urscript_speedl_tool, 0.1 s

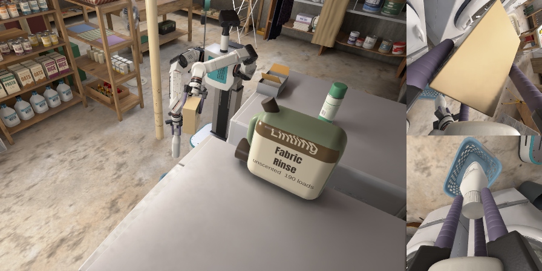R -133 1245 1465, 0 100 0, 10 0 99, 42. L -34 863 1216, -18 66 -73, -62 -65 -43, 102. Camera 2111, 3 65 76, 100 -5 0

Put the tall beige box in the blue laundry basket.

speedl(in_tool([0.000, -0.001, 0.084, 0.00, 0.00, 0.00]), a=5) # right
rq_move(184) # right
speedl(in_tool([-0.032, -0.053, 0.057, 0.00, 0.00, 0.00]), a=5) # left
rq_move(50) # left
